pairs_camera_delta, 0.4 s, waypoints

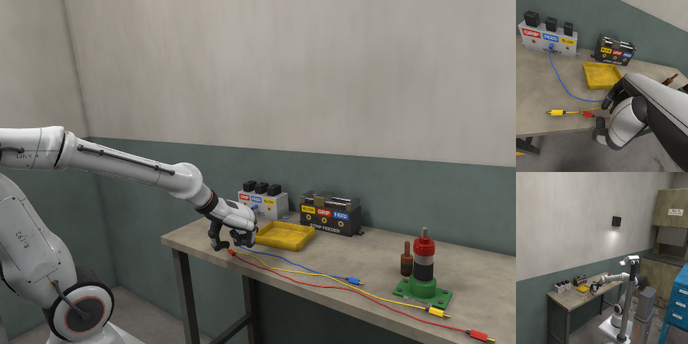R -70 220 1031, -3 88 47, 92 -16 35, 9, tips 24 45 154, 25 89 156, 9 61 105, -14 57 94, -30 56 85. Base. Camera 1355, -8 -97 -24

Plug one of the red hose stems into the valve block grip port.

position x=-8 y=+22 z=+29 rotation rx=-0.5 ry=+0.1 rz=-0.2 grip=+1 thumb thumb_x=+0 thumb_y=+0 thumb_z=+0 index index_x=+0 index_y=+0 index_z=+0 middle middle_x=+0 middle_y=+0 middle_z=+0 ring ring_x=+0 ring_y=+0 ring_z=+0 little little_x=+0 little_y=+0 little_z=+0 | base forward=+0 left=+0 turn_left=+0.0
